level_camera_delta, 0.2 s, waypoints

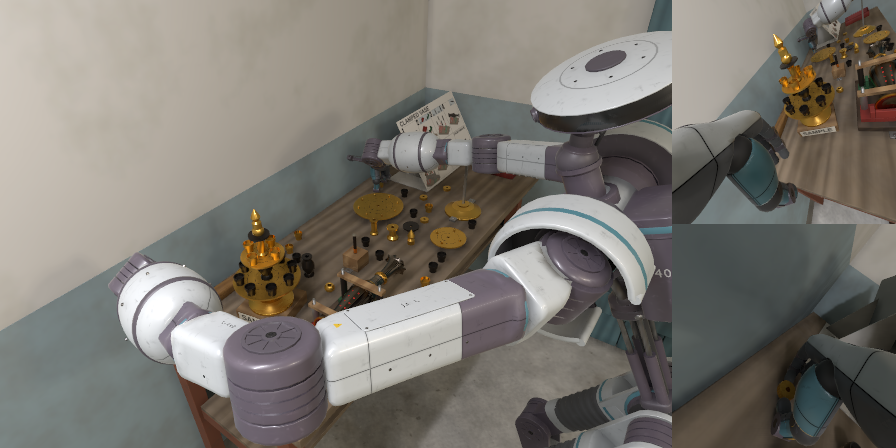R 117 984 1724, 1 100 3, 41 -4 91, 14, tips 24 33 133, 26 80 135, 9 55 93. L -384 780 797, 0 100 0, 1 0 -100, 43, tips 21 -26 153, 30 -89 155, 5 -90 155. Base. Camera 983, -4 56 83, 100 7 0

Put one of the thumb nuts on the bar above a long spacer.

R500502500500500500496t501503499i501497498m500499496 L500500500500500500501t500500500i500500500m500500500 B500500500
